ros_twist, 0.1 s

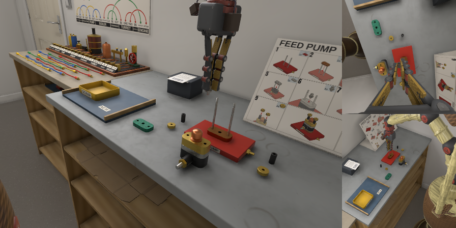R 655 78 1030, 0 1 -100, 98 18 0, 9. Camera 312 -327 1194, 45 77 -45, 88 -48 6

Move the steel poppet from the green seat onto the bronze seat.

twist: {linear: {x: 0.105, y: -0.106, z: 0.013}, angular: {x: 0.00, y: -0.01, z: 0.43}}
gripper: {position: 0.000}
